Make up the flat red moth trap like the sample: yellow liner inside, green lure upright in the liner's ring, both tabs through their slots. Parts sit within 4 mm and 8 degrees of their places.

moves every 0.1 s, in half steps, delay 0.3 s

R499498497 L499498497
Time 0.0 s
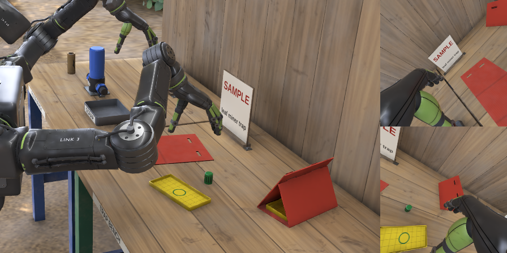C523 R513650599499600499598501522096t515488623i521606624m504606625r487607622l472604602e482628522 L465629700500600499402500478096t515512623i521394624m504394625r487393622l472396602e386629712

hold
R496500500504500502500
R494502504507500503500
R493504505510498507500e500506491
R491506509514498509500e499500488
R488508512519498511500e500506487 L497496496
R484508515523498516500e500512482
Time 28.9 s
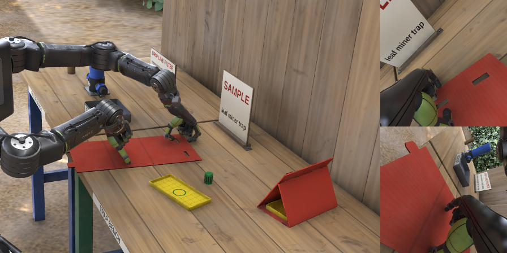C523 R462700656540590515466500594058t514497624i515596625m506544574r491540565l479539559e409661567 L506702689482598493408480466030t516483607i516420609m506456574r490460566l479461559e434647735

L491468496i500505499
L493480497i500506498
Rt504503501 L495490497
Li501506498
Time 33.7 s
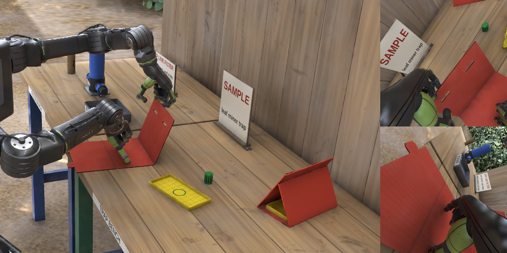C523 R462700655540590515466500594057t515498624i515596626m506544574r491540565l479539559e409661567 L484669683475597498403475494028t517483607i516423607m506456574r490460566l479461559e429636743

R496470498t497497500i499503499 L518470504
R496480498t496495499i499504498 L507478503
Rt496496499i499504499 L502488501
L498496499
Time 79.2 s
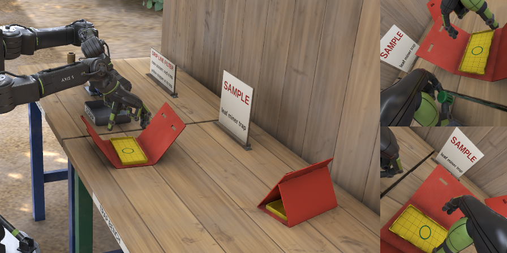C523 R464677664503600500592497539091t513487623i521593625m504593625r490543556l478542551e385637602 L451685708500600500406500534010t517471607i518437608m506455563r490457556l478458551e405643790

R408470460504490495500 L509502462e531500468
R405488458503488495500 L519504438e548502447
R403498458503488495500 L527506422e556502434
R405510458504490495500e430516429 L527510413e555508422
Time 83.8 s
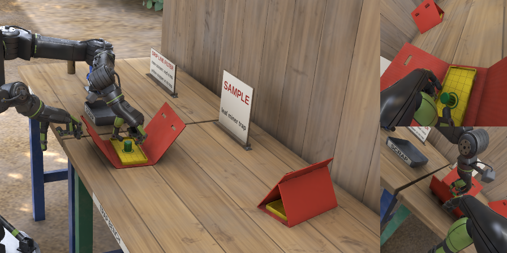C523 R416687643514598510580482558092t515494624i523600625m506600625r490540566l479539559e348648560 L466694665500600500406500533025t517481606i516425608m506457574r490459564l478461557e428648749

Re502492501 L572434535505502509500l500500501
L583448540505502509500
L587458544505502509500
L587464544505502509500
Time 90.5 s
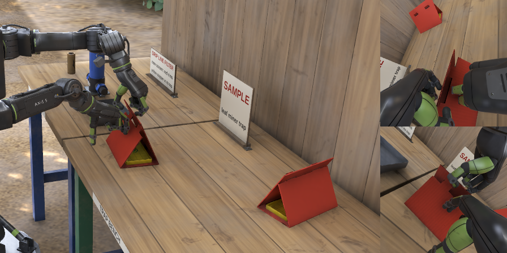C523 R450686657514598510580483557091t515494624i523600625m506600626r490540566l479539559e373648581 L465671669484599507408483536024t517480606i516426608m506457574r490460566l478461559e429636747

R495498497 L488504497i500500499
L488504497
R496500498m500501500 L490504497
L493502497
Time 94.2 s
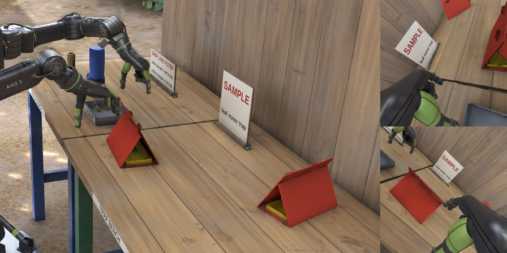C523 R446658626514599510580483557096t515488623i523606624m506606625r490540566l479539559e359634567 L464671729500600500405500533057t515502625i515404625m506457574r490460566l478461559e396639797

hold
hold
hold
hold
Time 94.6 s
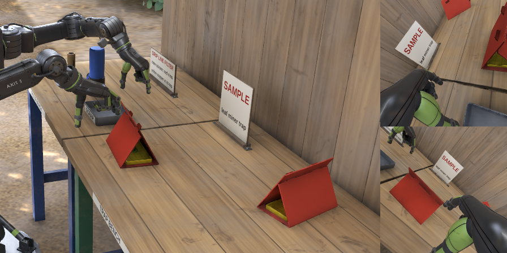C523 R446658626514599510580483557096t515488623i523606624m506606625r490540566l479539559e359634567 L464671729500600500405500533057t515502625i515404625m506457574r490460566l478461559e396639797

hold
hold
hold
hold
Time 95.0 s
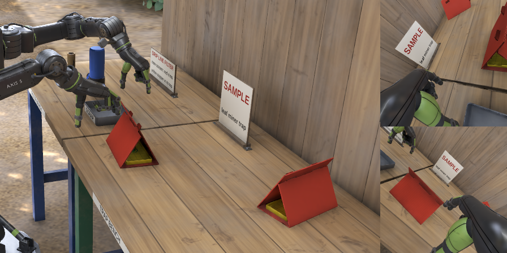C523 R446658626514599510580483557096t515488623i523606624m506606625r490540566l479539559e359634567 L464671729500600500405500533057t515502625i515404625m506457574r490460566l478461559e396639797

hold
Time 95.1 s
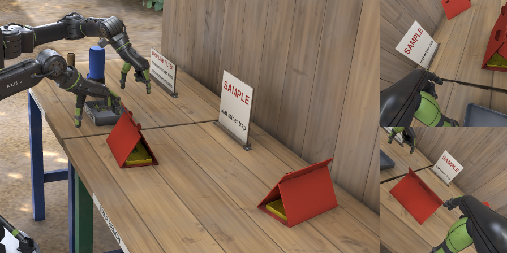C523 R446658626514599510580483557096t515488623i523606624m506606625r490540566l479539559e359634567 L464671729500600500405500533057t515502625i515404625m506457574r490460566l478461559e396639797

hold
hold
hold
hold
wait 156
done
